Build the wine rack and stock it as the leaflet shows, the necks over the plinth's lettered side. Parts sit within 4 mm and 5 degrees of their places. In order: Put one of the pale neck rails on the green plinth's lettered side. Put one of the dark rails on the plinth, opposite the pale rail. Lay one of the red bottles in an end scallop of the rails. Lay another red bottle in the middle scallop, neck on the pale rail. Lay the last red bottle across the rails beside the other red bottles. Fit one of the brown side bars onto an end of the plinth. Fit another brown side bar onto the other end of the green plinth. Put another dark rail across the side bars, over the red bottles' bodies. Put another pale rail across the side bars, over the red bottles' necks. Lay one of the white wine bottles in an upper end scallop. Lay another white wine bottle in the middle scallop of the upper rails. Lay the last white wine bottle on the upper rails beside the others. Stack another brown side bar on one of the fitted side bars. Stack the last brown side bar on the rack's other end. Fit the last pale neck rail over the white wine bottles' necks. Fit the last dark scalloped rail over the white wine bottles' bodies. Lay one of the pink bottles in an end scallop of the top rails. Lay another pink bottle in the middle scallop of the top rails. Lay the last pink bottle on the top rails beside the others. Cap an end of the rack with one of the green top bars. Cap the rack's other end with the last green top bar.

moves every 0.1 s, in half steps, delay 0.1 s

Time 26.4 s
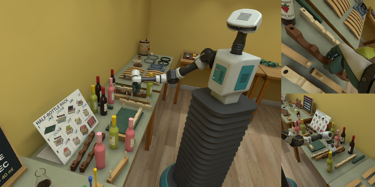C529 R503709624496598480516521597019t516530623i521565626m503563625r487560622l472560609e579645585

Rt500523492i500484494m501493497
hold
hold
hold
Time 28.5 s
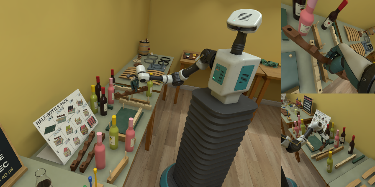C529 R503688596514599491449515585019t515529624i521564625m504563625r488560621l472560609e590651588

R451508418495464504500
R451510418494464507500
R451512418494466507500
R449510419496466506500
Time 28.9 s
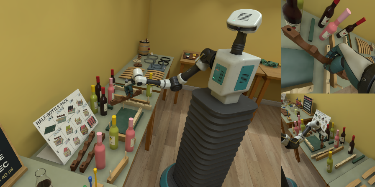C529 R493691578514599491428516568019t514529624i521564625m504563625r488560621l472560609e584655573

R449510419496464506500
R453512422498464505500
R457512427498464505500
R461512431498464505500
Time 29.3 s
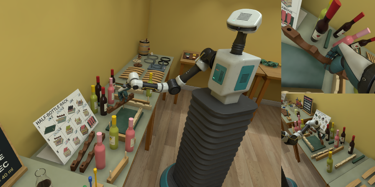C529 R482694561513599493413515546019t514529624i521564625m504563625r488560621l472560609e578655560

R466514440498464505500
R475516456500466504500
R486516473500468504500
R494508485500480504500
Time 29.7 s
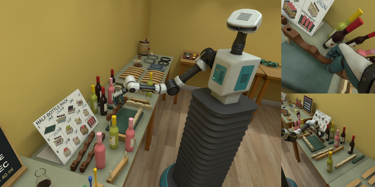C529 R475698550513599495403513522019t514529624i521564625m504563625r488560621l472560609e573652551

hold
hold
R502496499500500500500
R502496499
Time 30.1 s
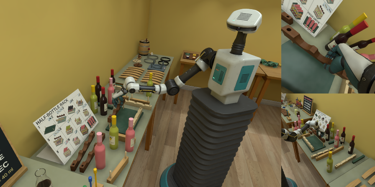C529 R474699549511599496402512516019t514529624i521564625m504563625r488560621l472560609e573652551

hold
hold
R504500500497502499500
R507504502497504497500
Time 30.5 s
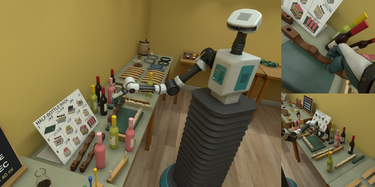C529 R474699549512599496402512516019t514529624i521564625m504563625r488560621l472560609e573652551

R504506500
R502504499
R501502497500502500500
R504502499
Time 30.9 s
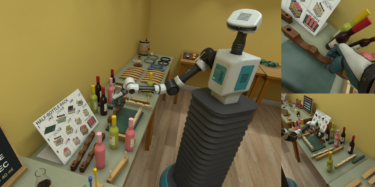C529 R474701550513599495402514517019t514529624i521564625m504563625r488560621l472560609e573652551

R504504499
R504504500
R502500499
R502498499
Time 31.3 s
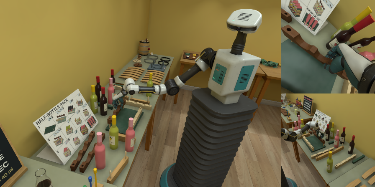C529 R475703550513599495403514518019t514529624i521564625m504563625r488560621l472560609e573652551

Rt501524491
hold
R504496499
R504504499
R504514499498500501500
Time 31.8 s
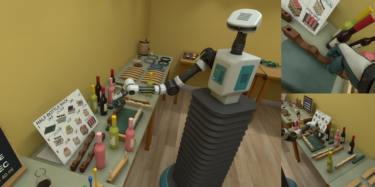C529 R475703550513599495403514518019t515530624i521564625m504563625r488560621l472560609e573652551

R502522499
R502528499
R504528499
R504526499
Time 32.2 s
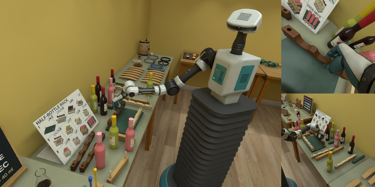C529 R475709550513599494403514518019t515530624i521564625m504563625r488560621l472560609e573652550

R502520499
R501514497
R503506497
R503500497
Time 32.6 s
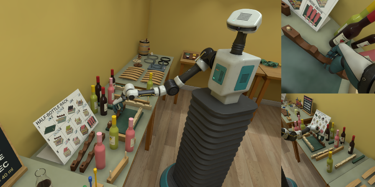C529 R475714550513599494403514518019t515530624i521564625m504563625r488560621l472560609e572651549

R502498499
hold
hold
hold
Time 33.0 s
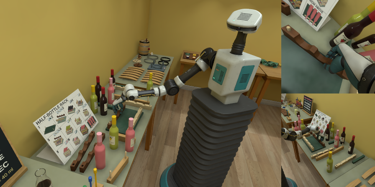C529 R474715549513599494403514518019t515530624i521564625m504563625r488560621l472560609e572651549

Rt501512497i500492498m500496499r500498500
Rt500501500i500499500m500499500r500499500
Rt500498500i500502500m500502500r500502500l500502500
Rt500496500i500504500m500504500r500505500l500505500
R504498499t500495500i500507500m500508500r500508500l500512500
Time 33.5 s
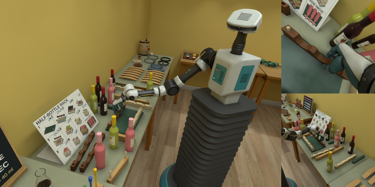C529 R474715550513599494403514518022t515527624i521565626m504563625r488561622l472561609e572651549

Rt500495500i500505500r500509500l500511500
Rt500498500m500504500
hold
R504480499i500499500
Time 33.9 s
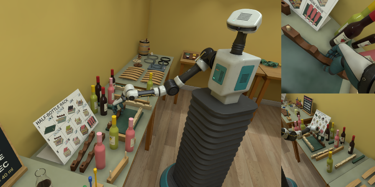C529 R475715550513599494403514518034t515522624i521571626m504571625r488570622l472573609e572651549

R502454499
R502436499497500503500l501500500
R504436499493502505500
R512452493486504508500t500488500i500512500m500512500r500512500l500512500
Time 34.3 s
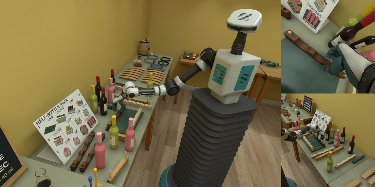C529 R474708549512599493402513518033t515523624i521570626m504571625r488571622l472573609e573652551

R520468479476506511500t500478500i500522500m500521500r500522500l500521498
R531482464471506513500m500519500
R538484455468506517500
R545484449467506515500
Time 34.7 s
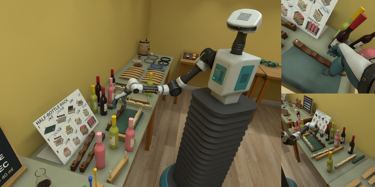C529 R478701545504597478402509520069t515505624i521589626m504589626r488590622l472592608e580657556

R548484447466506513500
R548484447466504513500m500501500
R547484450468504512500
R535486463476504509500
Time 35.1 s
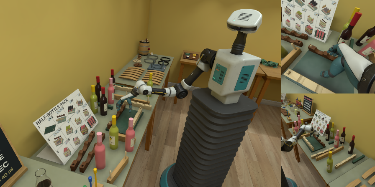C529 R487698533493589455403503523077t515501624i521592626m504592626r488593622l472594607e594664561

R519492482
hold
hold
hold
